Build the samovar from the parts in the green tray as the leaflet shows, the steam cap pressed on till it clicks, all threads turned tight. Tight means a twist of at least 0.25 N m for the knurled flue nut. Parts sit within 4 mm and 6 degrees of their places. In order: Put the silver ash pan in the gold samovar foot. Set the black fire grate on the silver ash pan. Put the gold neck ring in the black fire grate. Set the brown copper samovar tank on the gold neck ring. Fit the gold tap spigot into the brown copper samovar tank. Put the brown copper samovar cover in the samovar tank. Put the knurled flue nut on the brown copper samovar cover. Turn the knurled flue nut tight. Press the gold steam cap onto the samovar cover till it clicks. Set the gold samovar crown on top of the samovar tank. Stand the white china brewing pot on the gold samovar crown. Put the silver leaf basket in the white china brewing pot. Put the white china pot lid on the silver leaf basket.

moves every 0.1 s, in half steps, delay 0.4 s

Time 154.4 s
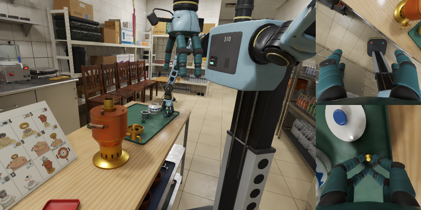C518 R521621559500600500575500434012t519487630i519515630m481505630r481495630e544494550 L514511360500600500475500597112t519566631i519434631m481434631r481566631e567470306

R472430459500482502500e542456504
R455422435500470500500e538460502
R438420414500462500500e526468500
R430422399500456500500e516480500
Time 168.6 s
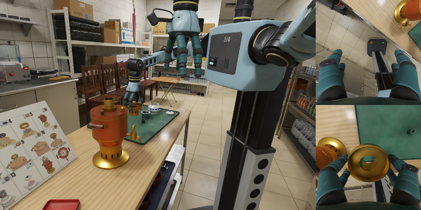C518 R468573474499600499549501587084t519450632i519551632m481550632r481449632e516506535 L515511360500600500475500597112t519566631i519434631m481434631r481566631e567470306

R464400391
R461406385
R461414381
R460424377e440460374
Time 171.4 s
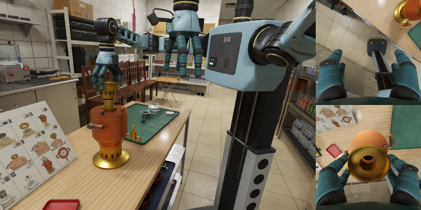C518 R449537423500600499549501587084t519450632i519551632m481550632r481449632e490494487 L515511360500600500475500597112t519566631i519434631m481434631r481566631e567470306

R502542502
R502534502
R504526503
hold
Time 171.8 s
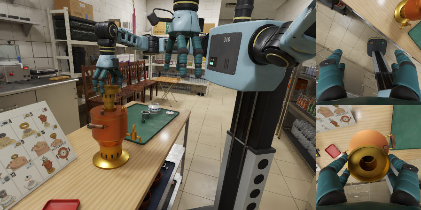C518 R449541423500600500549501587084t519450632i519551632m481550632r481449632e490496488 L515511360500600500475500597112t519566631i519434631m481434631r481566631e567470306

hold
hold
Rt499516501i501474500m501474500r501526500
Rt500506501i500491501m500491501r500509501
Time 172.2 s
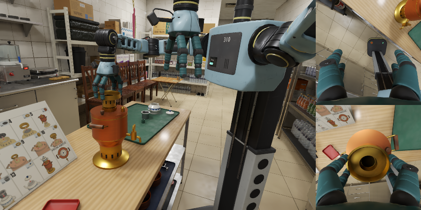C518 R449547423500600499549501587084t519450632i519551632m481550632r481449632e490499488 L515511360500600500475500597112t519566631i519434631m481434631r481566631e567470306

Rt500499500i500501500m500501500r500499500
Rt500497500i500503500m500503500r500497500
Rt500495500i500505500m500505500r500495500
R502502502t500488500i500512500m500512500r500488500
Ri500509500m500510500r500491500
Rt500494499i500506499m500506499r500495499
R504498501
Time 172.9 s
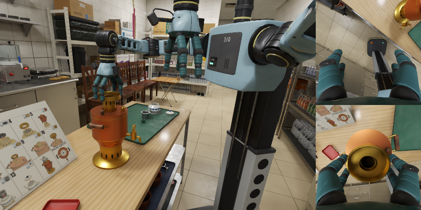C518 R449548423500600499549501587089t519448631i519553632m481553632r481447632e490499488 L515511360500600500475500597112t519566631i519434631m481434631r481566631e567470306

R504490501
R504480503
R502466502
R503454507
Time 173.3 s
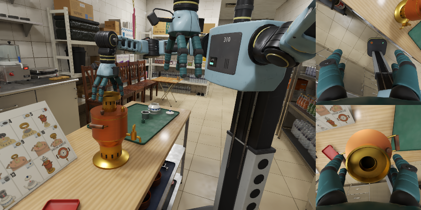C518 R449548423500600499549501587110t519436631i519563632m481563632r481437632e490499488 L515511360500600500475500597112t519566631i519434631m481434631r481566631e567470306

R510440528500506500500
R518434557500514500500
R528446593500524500500
R534464620500532498500
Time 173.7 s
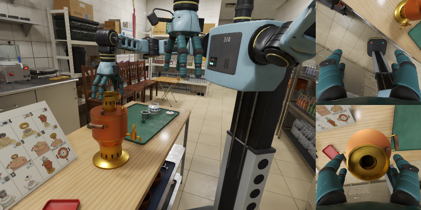C518 R449546423500600500549501587110t519437631i519563631m481563631r481437631e490498488 L515511360500600500475500597112t519566631i519434631m481434631r481566631e567470306

R540482637500536498500
R543494646500536498500
R545510646500536498500
R545524642500536498500
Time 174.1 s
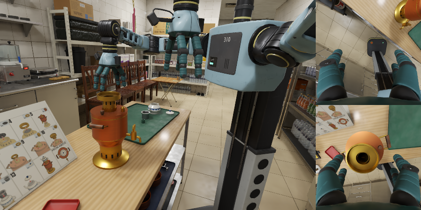C518 R450537429499600499554501584111t519437631i519563631m481563631r481437631e491495495 L515511360500600500475500597112t519566631i519434631m481434631r481566631e567470306

R544540640503536496500
R542548638503536496500
R542556636502536498500
R542558636502536498500
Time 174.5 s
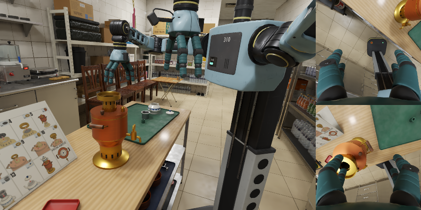C518 R456535450499600499569502573111t519437631i519563631m481563631r481437631e498496514 L515511360500600500475500597112t519566631i519434631m481434631r481566631e567470306

R542560636500536498500
R543558634500534498500
R543558634500534498500
R541558634502534498500
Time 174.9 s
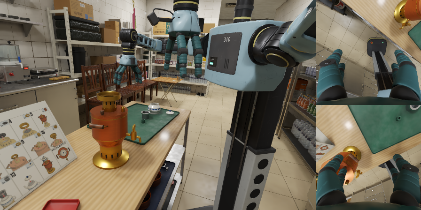C518 R463542471499600499581501558111t519437631i519563631m481563631r481437631e510497531 L515511360500600500475500597112t519566631i519434631m481434631r481566631e567470306

R541558634502534500500
R541558634502534500500
R541558634502536500500
R543558634502536500500
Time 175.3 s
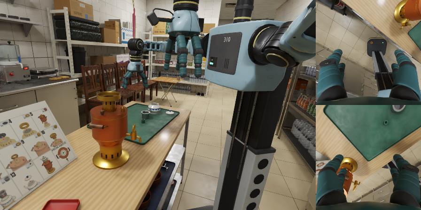C518 R469552492500600499591501542111t519437631i519563631m481563631r481437631e527496543 L515511360500600500475500597112t519566631i519434631m481434631r481566631e567470306

R543558632500534500500e569480514
R543558634500534500500
R541556632500534500500
R541558634502536500500
